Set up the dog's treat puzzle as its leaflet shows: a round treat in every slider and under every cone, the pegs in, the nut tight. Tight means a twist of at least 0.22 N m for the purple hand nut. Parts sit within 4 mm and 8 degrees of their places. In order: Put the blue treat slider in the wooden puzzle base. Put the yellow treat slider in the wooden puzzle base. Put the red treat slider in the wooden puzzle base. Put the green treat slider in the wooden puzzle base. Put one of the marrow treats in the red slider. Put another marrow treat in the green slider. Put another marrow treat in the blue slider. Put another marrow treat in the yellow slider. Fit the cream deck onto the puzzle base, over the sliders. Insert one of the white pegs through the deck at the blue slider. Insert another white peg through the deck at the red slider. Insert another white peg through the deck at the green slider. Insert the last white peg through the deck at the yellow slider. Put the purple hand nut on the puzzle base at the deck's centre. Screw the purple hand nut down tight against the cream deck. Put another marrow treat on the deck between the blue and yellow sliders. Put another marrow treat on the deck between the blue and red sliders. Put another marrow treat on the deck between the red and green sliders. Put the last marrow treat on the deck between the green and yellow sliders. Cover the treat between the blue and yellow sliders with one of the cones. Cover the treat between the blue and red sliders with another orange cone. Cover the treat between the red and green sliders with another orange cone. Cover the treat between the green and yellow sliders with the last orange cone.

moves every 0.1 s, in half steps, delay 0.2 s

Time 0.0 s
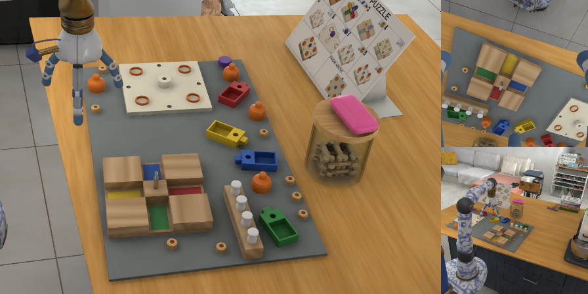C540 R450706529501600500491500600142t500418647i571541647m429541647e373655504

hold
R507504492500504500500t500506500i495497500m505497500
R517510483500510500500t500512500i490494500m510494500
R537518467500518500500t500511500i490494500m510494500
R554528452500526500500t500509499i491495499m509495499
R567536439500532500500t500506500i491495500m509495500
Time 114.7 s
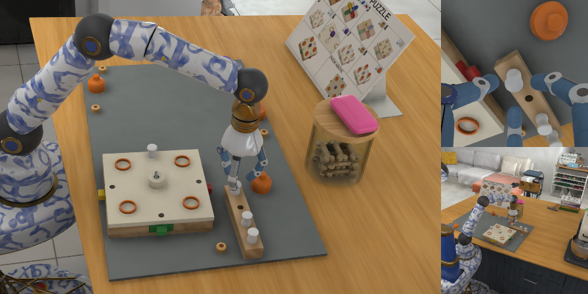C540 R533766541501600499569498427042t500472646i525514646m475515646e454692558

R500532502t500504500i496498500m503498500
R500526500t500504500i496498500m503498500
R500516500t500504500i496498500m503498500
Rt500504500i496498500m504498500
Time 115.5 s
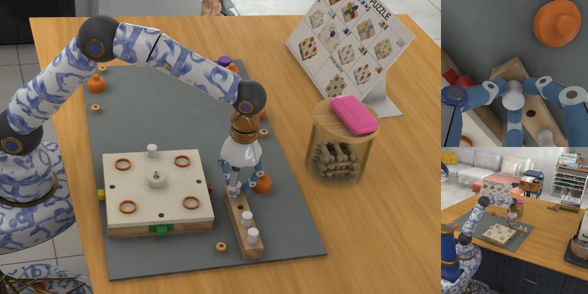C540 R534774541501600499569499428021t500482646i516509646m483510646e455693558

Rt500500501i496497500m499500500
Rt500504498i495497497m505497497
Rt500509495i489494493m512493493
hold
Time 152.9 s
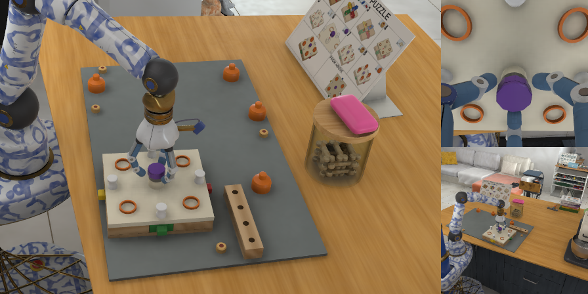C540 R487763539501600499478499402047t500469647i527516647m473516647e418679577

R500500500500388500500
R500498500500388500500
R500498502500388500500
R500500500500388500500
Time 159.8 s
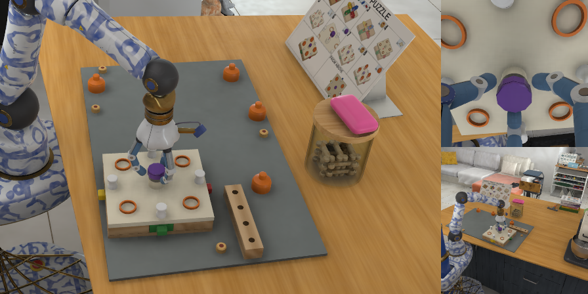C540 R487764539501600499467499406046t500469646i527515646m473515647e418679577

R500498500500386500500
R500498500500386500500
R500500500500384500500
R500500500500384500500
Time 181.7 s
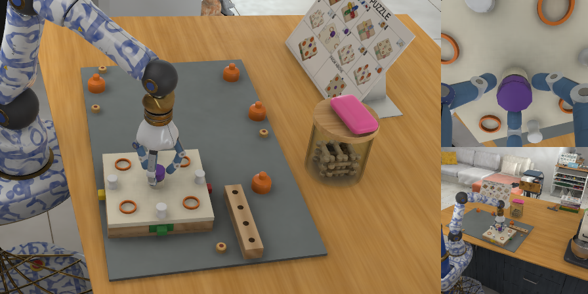C540 R487764540501600499584498446046t500469646i526515646m473515647e417679576

R500500500500388502500
R500500500500388502500
R500500500500388500500
R500500500500388500500
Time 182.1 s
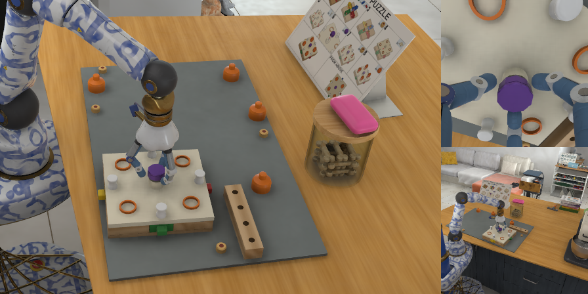C540 R487765540501600499597499526046t500469646i526515646m473515647e417679575

R500500500500388500500
R500500500500390500500
R500500500500390500500
R500498500500396500500
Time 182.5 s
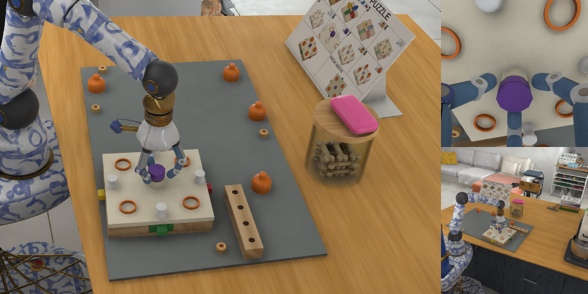C540 R487765540501600500546500589046t500469646i526515646m473515647e417679575

R500498500500434500500
R500500500500476500500
hold
hold
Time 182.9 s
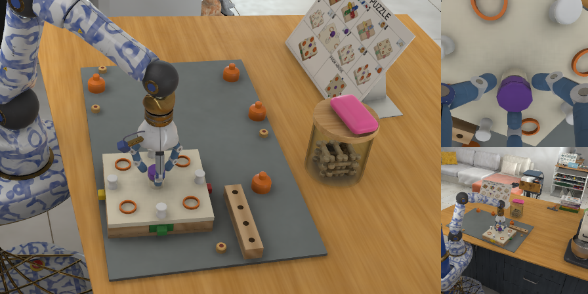C540 R487764540500600500479500598046t500469646i526515646m473515647e417679574

Rt500502500i498499500m502499500
Rt500504500i496498500m504498500
R500502500t500504500
Rt500504500i496498500m504498500
Rt500504500i496498500m504497500
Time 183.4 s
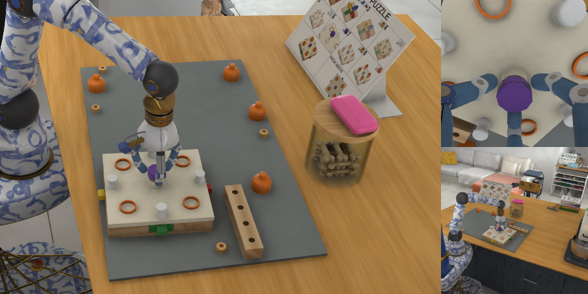C540 R487765540500600500477500597042t500471646i525514646m475515647e417679574

R500498500500508500500t500504500i496498500m500499500
R500500500500546500500t500499500i499499500m501499499
R500500500500586500500t500506498i491495496m510494496
R500500500500606500500t500512495i484491492m517490492
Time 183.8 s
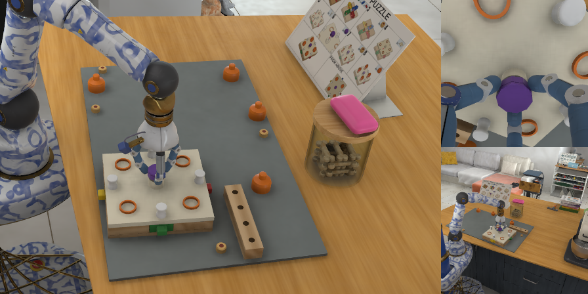C540 R487765540500600500480500598036t500475647i522513647m477513647e417679574

R500500500500610500500t500518492i478489488m522487489
R498498500500610500500
R498498500500610500500m520489490
R500498502500610500500
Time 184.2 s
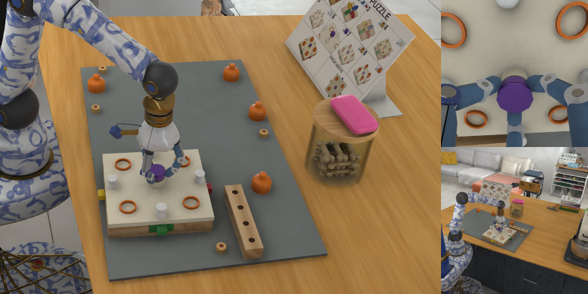C540 R487765539501600500549500587033t500476646i521511646m479512646e417679575

R500498502500610500500
R500498500500612500500
R500498500500612500500
R500498500500610500500
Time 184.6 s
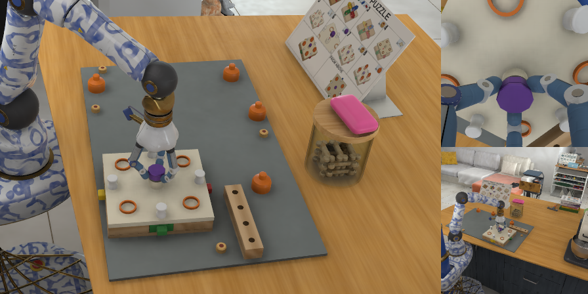C540 R487765539501600499597499525032t500476646i521512646m479512646e417679576

R500498500500604500500
R500500500500582500500
R500500500500558500500
R500500500500552500500
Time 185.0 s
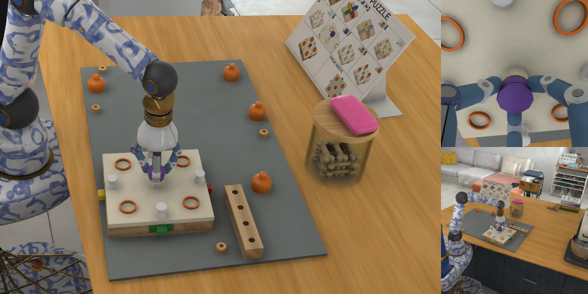C540 R487765540501600499585499447032t500476646i521512646m479512646e418679576

R500500500500556500500t500511496i484492493m513493494
R500500500500558500500
R500500500500560500500
R500500500500560500500t500513495i482491492m516491493
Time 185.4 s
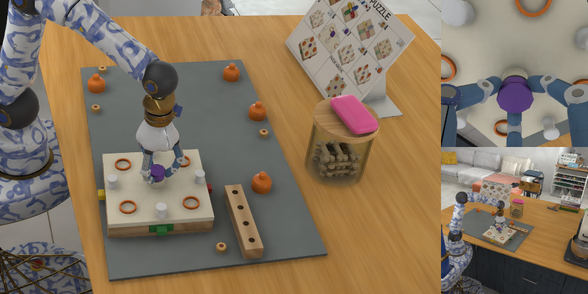C540 R487765540501600499555499416032t500476646i521512646m479512646e418679577

R500500500500562500500t500511496i484493493m514492494
R500500500500560498500
R500500500500560498500
R500500500500560500500
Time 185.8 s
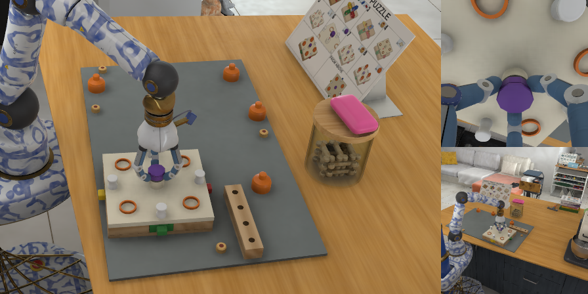C540 R487765540500600499513499401033t500476646i521512646m479512646e418679577

R500500500500560500500
R500500498500562500500
R500500498500562500500
R502500498500560500500t500513494i481493491m515491493
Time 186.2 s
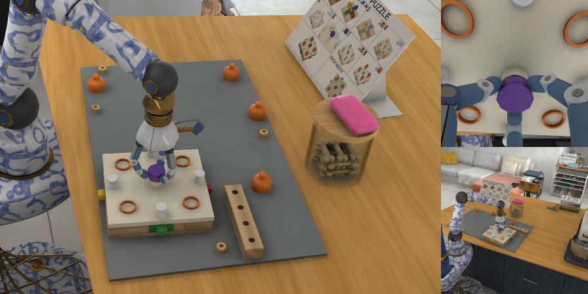C540 R487765540501600499469499405033t500476646i522511646m479512646e418679578

R500500498500560500500t500515494i479492490m516489492
R500500498500562500500t500517492i476492488m518486490e498500494
R500500498500560500500m516485490
R498500500500546500500i476497489m516482490
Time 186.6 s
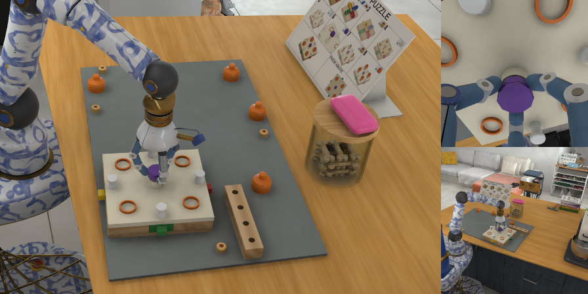C540 R487765540500600499431500428033t500475646i523509646m481514646e419679578

R498500500500530500500i475500490m514479490
R498500500500522500500
R498500500500520500500i474502489m513477489
R500500500500496500500
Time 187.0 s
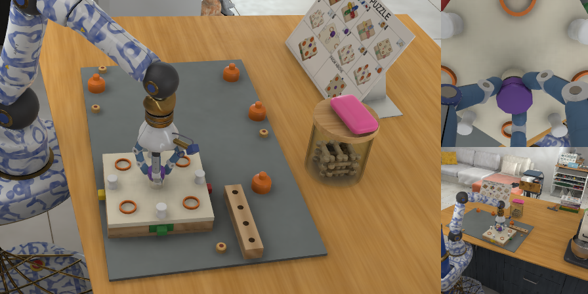C540 R487765539500600499411500455031t500477645i523505645m483517646e419679577

Rt501515493i473504489m512475489
hold
hold
Rt501515493i474504489m513475489
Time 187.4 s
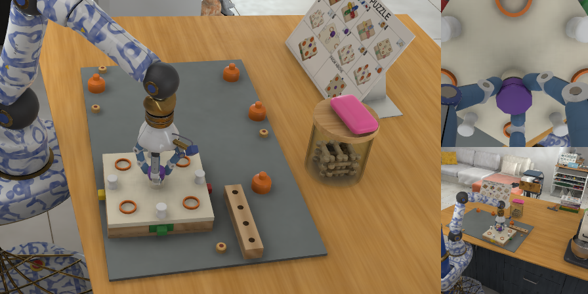C540 R487765539500600499410500456031t500477645i521506645m481516646e419679577

Rt500510496i482502494m510484494
Rt500502499i496501499m502496499
R498502502t500499500i501500500m499500500
Rt500499500i501501500m499500500
Rt500498500i501502500m498501500
R500500500500500500500t500498500i501502500m498501500
Rt500494500i505506500m494502500
Rt500494500i506508500m494500500
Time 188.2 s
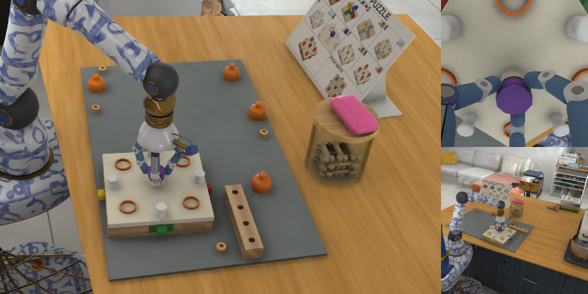C540 R487766539500600499410500457036t500474646i524507646m479517646e419679577

R500494500t500496501i503507501
R500478500t500498501m497499500
R495462508500496500500
R482454531500486500500i500501500
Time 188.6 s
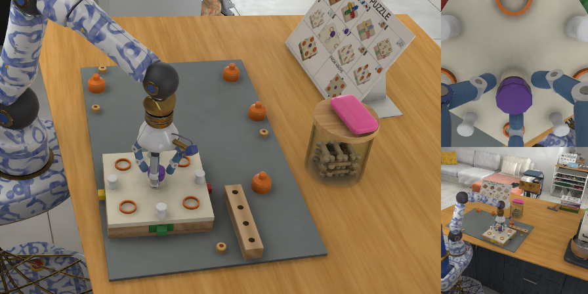C540 R487765539500600499410500456048t500468646i529514646m474517646e419679577

R468456556500474500500
R454472579500462502500m499500500
R445492592500454502500
R440500598500448502500
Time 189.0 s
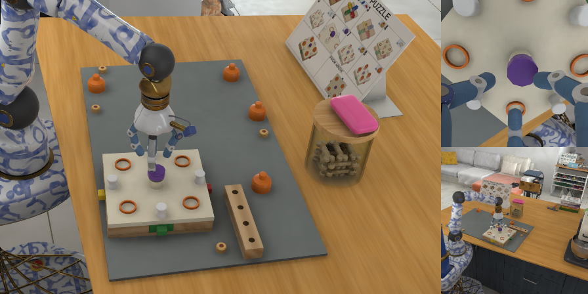C540 R484756546501600499415500447050t500467647i529516646m472517646e411677580

R440500598500442502500
R442500598502438502500
R440500600502436504500
R440500600502434504500
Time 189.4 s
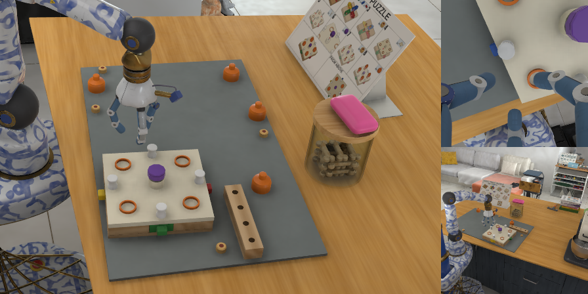C540 R472755566501600498440499420050t500467647i529516646m471517646e394677585

R442500600502434504500
R442504600502434504500
R442510598504436504500
R443520596504438504500
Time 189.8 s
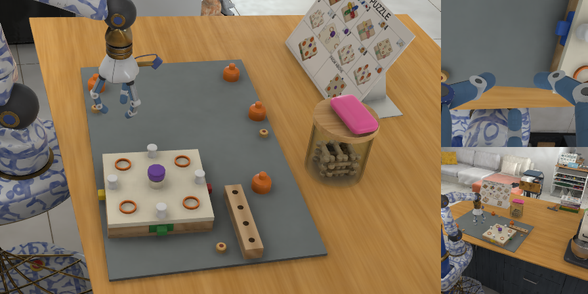C540 R460755588500600498484498401050t500467647i529516646m471517646e380679586

R445532592504442502500
R452550583502448502500
R461564567502456502500
R475568544504466502500
